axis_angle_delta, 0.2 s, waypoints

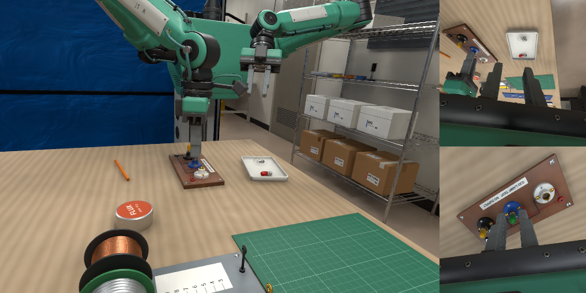R 618 -272 50, 0 -1 -100, 89 -46 0, 18. L 535 -68 169, 45 -33 -83, 59 81 0, 30. Camera 1151 -478 241, -85 42 -30, 43 90 5

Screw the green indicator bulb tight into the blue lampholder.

right position: -0.1 0.0 -0.1; rotation: -0.01 0.01 1.00 27.5
left position: 0.0 0.0 0.0
